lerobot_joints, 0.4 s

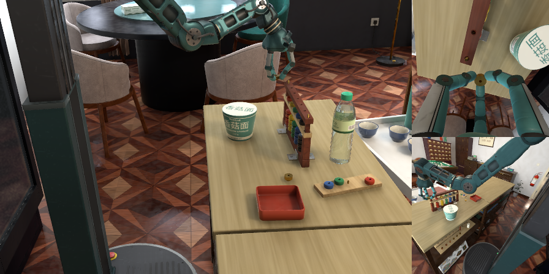R joints -26 33 75 -26 -77 -140, 574 194 977, 0 0 -100, -97 25 0, 19, tips 0 -18 152, 16 9 151, -16 9 152. Torso joints 794. Base. Camera 222 -1224 1492, 6 89 -46, 100 -9 -4
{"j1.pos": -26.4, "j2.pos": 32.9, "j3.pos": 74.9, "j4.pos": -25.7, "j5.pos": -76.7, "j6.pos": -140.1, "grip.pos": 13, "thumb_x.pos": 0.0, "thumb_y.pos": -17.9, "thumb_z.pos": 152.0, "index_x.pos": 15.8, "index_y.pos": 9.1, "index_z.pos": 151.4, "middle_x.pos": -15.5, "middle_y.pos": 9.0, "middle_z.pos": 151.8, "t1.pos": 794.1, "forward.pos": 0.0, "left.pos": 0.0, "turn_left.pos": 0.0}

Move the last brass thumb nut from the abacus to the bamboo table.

{"j1.pos": -32.3, "j2.pos": 29.1, "j3.pos": 65.5, "j4.pos": -31.4, "j5.pos": -68.8, "j6.pos": -126.5, "grip.pos": 3, "thumb_x.pos": 0.0, "thumb_y.pos": -13.0, "thumb_z.pos": 150.0, "index_x.pos": 11.0, "index_y.pos": 5.8, "index_z.pos": 149.4, "middle_x.pos": -9.6, "middle_y.pos": 5.6, "middle_z.pos": 148.9, "t1.pos": 794.1, "forward.pos": 0.1, "left.pos": 0.0, "turn_left.pos": 0.0}
